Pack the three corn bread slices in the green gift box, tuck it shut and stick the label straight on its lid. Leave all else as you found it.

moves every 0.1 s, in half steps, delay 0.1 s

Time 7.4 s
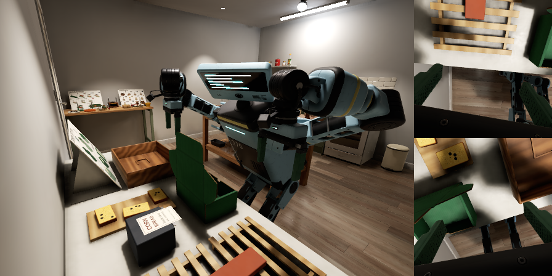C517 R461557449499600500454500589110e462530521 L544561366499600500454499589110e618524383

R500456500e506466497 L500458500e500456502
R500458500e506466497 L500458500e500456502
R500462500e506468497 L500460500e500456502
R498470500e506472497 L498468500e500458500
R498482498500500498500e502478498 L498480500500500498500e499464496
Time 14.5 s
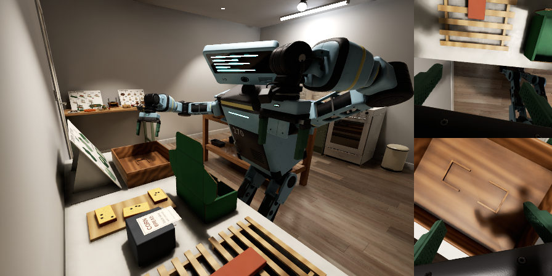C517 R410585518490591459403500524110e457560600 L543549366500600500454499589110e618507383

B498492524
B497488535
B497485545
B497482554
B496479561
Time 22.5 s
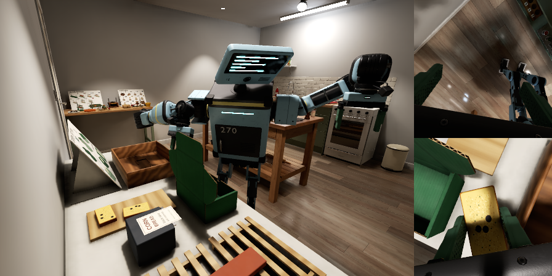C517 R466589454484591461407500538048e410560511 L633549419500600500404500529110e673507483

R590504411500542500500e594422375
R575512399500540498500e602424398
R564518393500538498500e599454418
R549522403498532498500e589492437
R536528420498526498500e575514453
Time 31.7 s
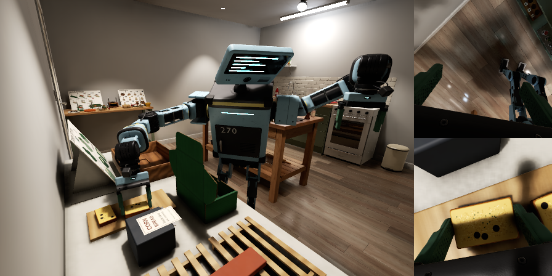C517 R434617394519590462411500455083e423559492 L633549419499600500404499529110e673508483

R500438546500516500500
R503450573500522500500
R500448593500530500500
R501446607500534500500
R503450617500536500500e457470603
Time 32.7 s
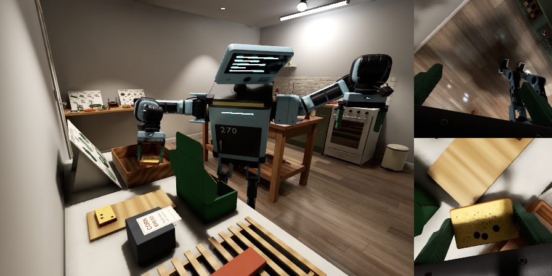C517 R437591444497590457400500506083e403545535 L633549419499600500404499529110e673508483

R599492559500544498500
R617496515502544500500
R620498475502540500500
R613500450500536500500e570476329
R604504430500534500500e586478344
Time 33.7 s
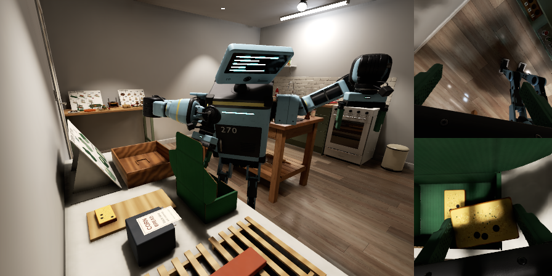C517 R488592432470591471430499571083e435539481 L633549419500600500404500529110e673507484

R525524429498516500500
R514516451498510500500
R505510474
R501504490
hold
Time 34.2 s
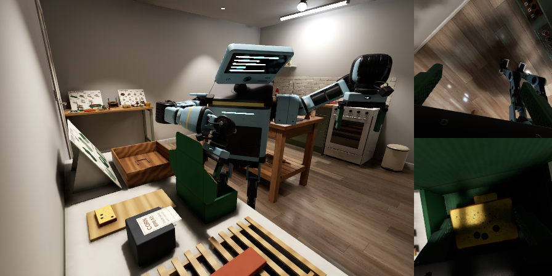C517 R495597415466591475441499580083e450543471 L633549419499600500404500529110e673507484

hold
R498508500
R496520499500502500500
R492538499
R490552499500502500500e496522501
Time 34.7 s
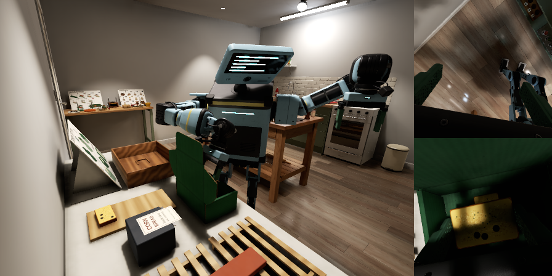C517 R494600415466591475441500581083e450544471 L633549419499600500404499529110e673507484

R488558498500502500500e496524501
R490554499
R494546501500502500500
R496532499
R500524500
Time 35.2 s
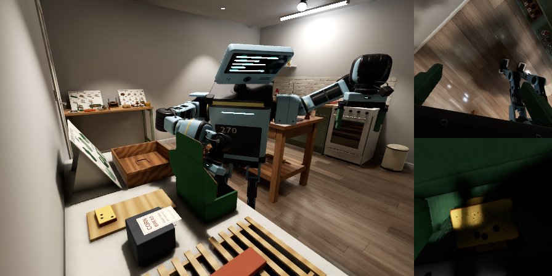C517 R492614414465591476443500582083e450551471 L633549419499600500404499529110e673507483

R500518500500500500521
hold
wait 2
R500500500
hold
hold
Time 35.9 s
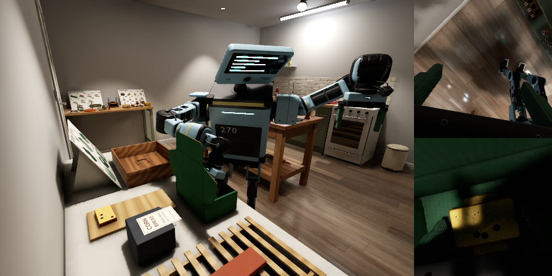C517 R492617414465591476443500582104e450553471 L633549419499600500404499529110e673507484

R502488500
R504470502
R507444505e498466500
R505424511500500500503e496454501
R495418526e476454513
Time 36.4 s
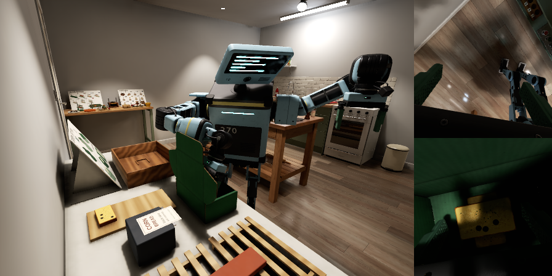C517 R493608415465591476443500582104e450550471 L633549419499600500404499529110e673507483

R478428546e459460525
R450454574e434474542
R427478596500498500500e411484563
R416496604
R412498604
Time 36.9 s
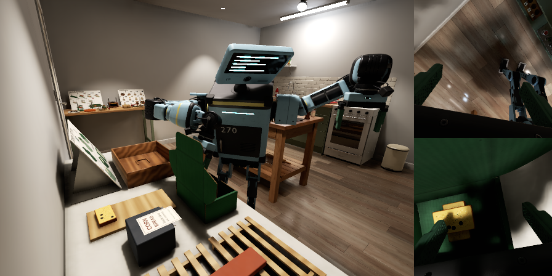C517 R481595434466590475441500581107e435541481 L633549419499600500404499529110e673507483

R409500599
R404500593502498500500e417504614
R393500577e425504628
R384500556e437508635
R380498509e460508608
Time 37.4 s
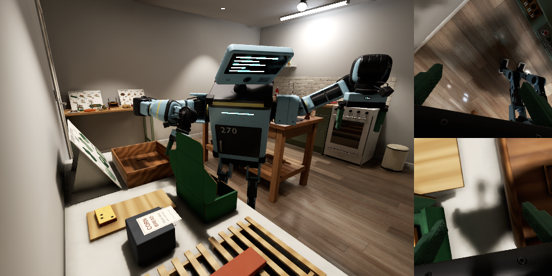C517 R454594458466591474440500580107e410542510 L633549419499600500404499529110e673508483

R381500465502498500500e479506568
R390502428e493506521
R403500407e504502482
R419502393500498500500e514496451
R432508385
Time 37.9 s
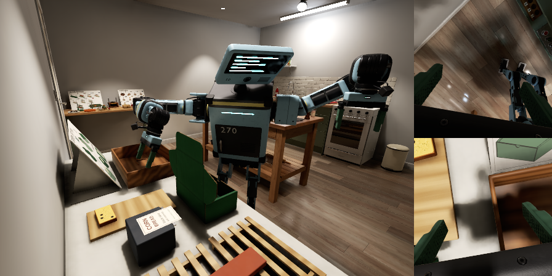C517 R424594442467591475440500580107e405543525 L633548419499600500404499529110e673507484

R449518377
R466526373498498502500
R484532375e555510396
R495536378
R502534389498498502500
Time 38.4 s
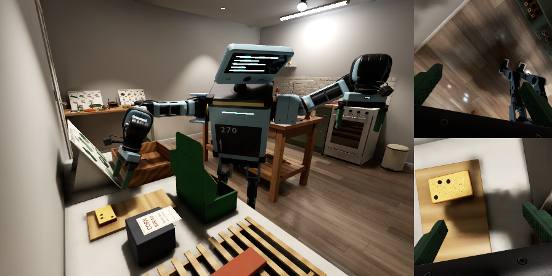C517 R412601409467591474438500579107e415545502 L633549419500600500404500529110e673507484

R504534404
R505524428
R508516455
R507508477
R503502490
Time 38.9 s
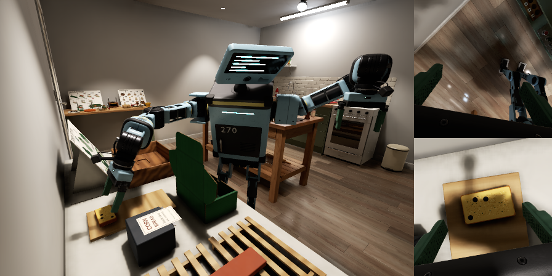C517 R413607390467591474438500578107e433551482 L633549419499600500404500529110e673507484

hold
hold
R494510503
R485524506500502498500
R477542503
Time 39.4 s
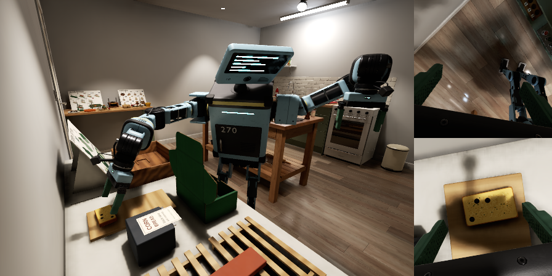C517 R412609390467590473438500578107e434552481 L633549419499600500404499529110e673507484

R476554495500502500497
R481548492500500502496
R489532491500500500500
R495514495500500500497
hold
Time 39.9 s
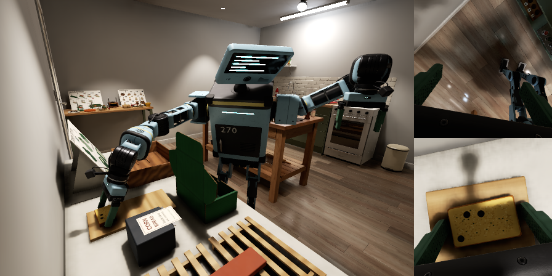C517 R407620389467591474439500579100e439558478 L633549419499600500404499529110e673507484

R498502500500500500497
hold
R500502500500500500497
hold
R500502500500500500497
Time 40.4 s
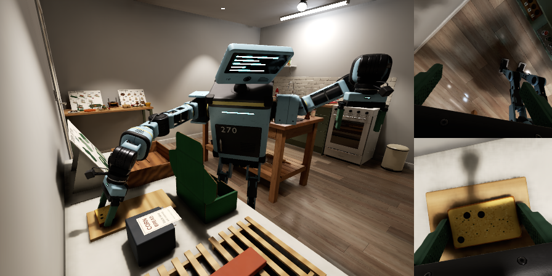C517 R407620389467591474439501579094e439559478 L633549419499600500404499529110e673507484

hold
R500500500502500500497
hold
hold
R500502500
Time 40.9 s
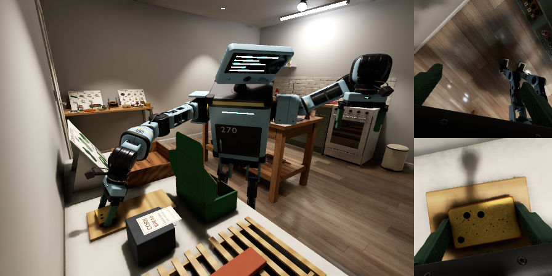C517 R407620389467591474439500579088e440559477 L633549419499600500404499529110e673507484

hold
R500500500500500502497
R500500500500500502496
hold
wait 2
R500488500
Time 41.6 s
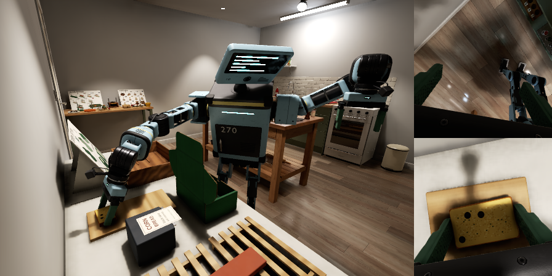C517 R407620389466590474439500579085e439559478 L633549419499600500404499529110e673507484

R500472502
R501450508
R504440519e461458525
R507444539500500500497
R509452558500502500496
